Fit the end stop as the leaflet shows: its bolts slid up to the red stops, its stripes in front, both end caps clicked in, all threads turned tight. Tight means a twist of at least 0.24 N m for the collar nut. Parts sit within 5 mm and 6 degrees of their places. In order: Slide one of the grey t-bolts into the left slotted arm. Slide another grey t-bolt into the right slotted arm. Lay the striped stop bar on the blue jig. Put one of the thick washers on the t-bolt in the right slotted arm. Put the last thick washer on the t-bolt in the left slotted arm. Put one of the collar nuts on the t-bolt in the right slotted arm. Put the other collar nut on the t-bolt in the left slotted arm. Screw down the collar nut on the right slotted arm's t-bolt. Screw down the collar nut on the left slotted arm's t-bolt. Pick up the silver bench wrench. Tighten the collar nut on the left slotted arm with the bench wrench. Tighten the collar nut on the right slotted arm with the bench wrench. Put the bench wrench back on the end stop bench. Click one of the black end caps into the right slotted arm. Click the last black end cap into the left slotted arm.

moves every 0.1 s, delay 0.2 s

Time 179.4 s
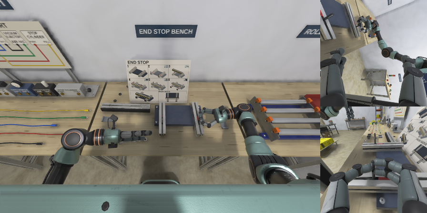C554 R555651339403525496496499600002t500489629i512508631m488507630e591615268 L483613299596524516528409470126t500575645i512426647m488426647e404618215 E500554

R500499499
Rm500496498
hold
hold
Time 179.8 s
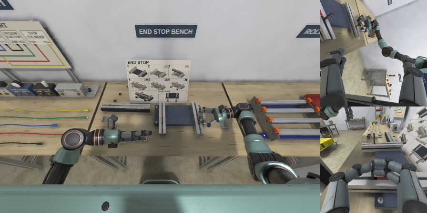C554 R555651340403525496496499600002t500489629i512508631m488507630e591615269 L483613299596524516528409470126t500575645i512426647m488426647e404618216 E500554

hold
hold
R500498499
R500498499499500500500t500504498i500497498m500498499
Rt500499500i500501500m500501500
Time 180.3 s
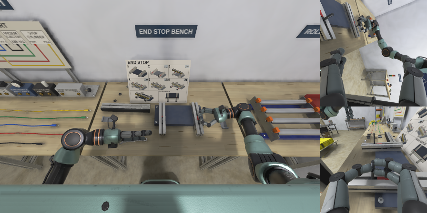C554 R555651340403525496496500600002t500489629i512508631m488507630e591615268 L483613299596524516528409470126t500575645i512426647m488426647e404618216 E500554

R500498499501500500500t500498500i500502500m500502500
R505496499t500497500i500503500m500503500
R512494499t500496500i500504500m500504500
R518490500501500499500t500492500i500508499m500509500
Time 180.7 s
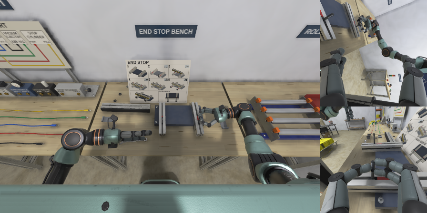C554 R556650340403525496496499600007t500486630i512511631m488509630e592615268 L483613299596524516528409470126t500575645i512426647m488426647e405618216 E500554

R521488500503502496500t500495500
R514488499508505491500t500498500
R504489498513508486500m500503501
R498488497517509482500
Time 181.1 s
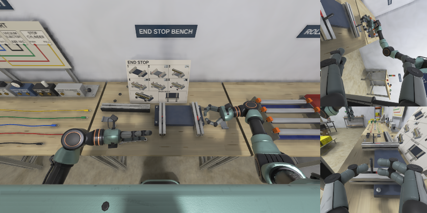C554 R563646340406533503500492600020t500481630i512518630m488517630e597613264 L483613299596524516528409470126t500575645i512426647m488426647e404618215 E500554

R497487496519510478500
R497486497520510475500
R496485497520509473500
R495485498520508471500
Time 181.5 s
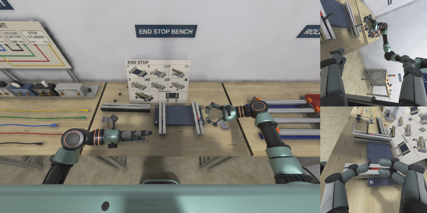C554 R562642340423558527506465593020t500481630i512518630m488518631e608611247 L483613299596524516528409470126t500575645i512426647m488426647e404618216 E500554

R494485497518507470500
R494486498515506471500
R495488498512505475500
R497491499508503480500
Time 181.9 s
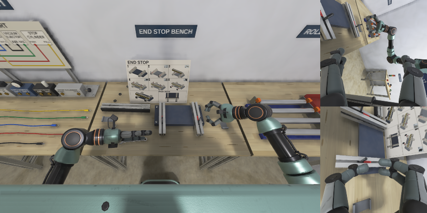C554 R561637340455575549495443582020t500481630i512518630m488518631e610609238 L483613299596524516528409470126t500575645i512426647m488426647e404618216 E500554

R498493499507503482500
R498493499506503483500
R497493499506503481500
R497492499506504479500
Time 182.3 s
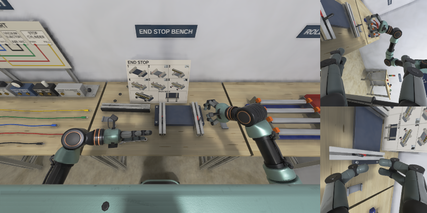C554 R561634340477578558483438577020t500481630i512518630m488518631e597618236 L483613299596524516528409470126t500575645i512426647m488426647e404618216 E500554

R497492498505504480500
R497494498503503484500
R499496499502502489500
hold
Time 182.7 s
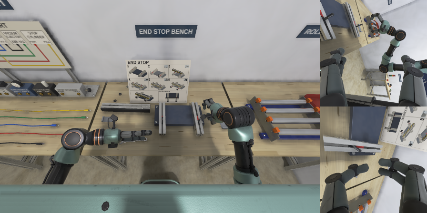C554 R561632340499577563471439574020t500481630i512518630m488518631e569628236 L483613299596524516528409470126t500575645i512426647m488426647e405618216 E500554

hold
R501500499
hold
Lt500492500i500508500m500508500
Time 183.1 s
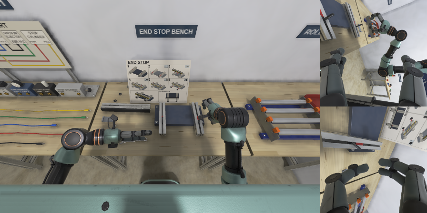C554 R560632340502577564469440574020t500481630i512518630m488518631e562629236 L483613299596524516528409470126t500575645i512426647m488426647e405618216 E500554

L500499499501500500500t500488500i500512500m500512500
Lt500489500i500511500m500511500
Lt500491499i500511499m500511499
Lt500493500i500511500m500511500
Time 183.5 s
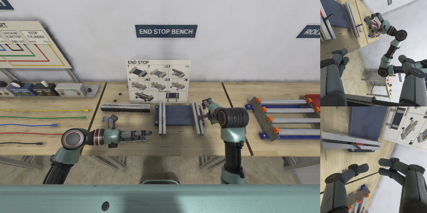C554 R560632340502577564469440574020t500481630i512518630m488518631e562629236 L483613299596524516528409469109t500563646i512438647m488438647e405618216 E500554

Lt500494500i500511500m500511500
Lt500494500i500512500m500512500
Lt500493500i500505500m500505500
Lt500493500i500505500m500505500
